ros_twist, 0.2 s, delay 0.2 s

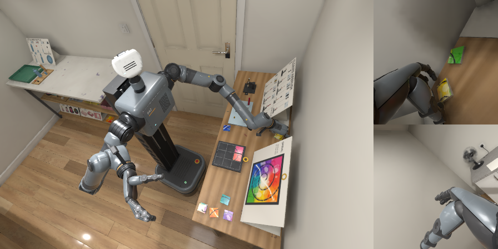R 461 -399 564, 96 28 -3, 28 -96 -7, 96, tips 17 -13 122, 29 106 123, 6 107 125, -18 107 121. L 746 326 26, 7 39 -92, -100 0 -8, 37, tips 17 -10 114, 27 -82 115, 6 -44 75, -13 -41 67. Base. Camera 709 -417 1120, -42 42 -81, 85 49 -19

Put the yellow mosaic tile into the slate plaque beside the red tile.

right_twist: {linear: {x: 0.000, y: 0.000, z: 0.000}, angular: {x: 0.00, y: 0.00, z: 0.00}}
right_gripper: {position: 0.096}
right_thumb: {thumb_x: 0.000, thumb_y: 0.000, thumb_z: 0.000}
right_index: {index_x: 0.000, index_y: 0.000, index_z: 0.000}
right_middle: {middle_x: 0.000, middle_y: 0.000, middle_z: 0.000}
right_ring: {ring_x: 0.000, ring_y: 0.000, ring_z: 0.000}
left_twist: {linear: {x: 0.001, y: -0.002, z: -0.039}, angular: {x: 0.00, y: 0.00, z: 0.00}}
left_gripper: {position: 0.037}
left_thumb: {thumb_x: 0.000, thumb_y: 0.000, thumb_z: 0.000}
left_index: {index_x: 0.000, index_y: 0.000, index_z: 0.000}
left_middle: {middle_x: 0.000, middle_y: 0.000, middle_z: 0.000}
left_ring: {ring_x: 0.000, ring_y: 0.000, ring_z: 0.000}
cmd_vel: {linear: {x: 0.000, y: 0.000}, angular: {z: 0.00}}
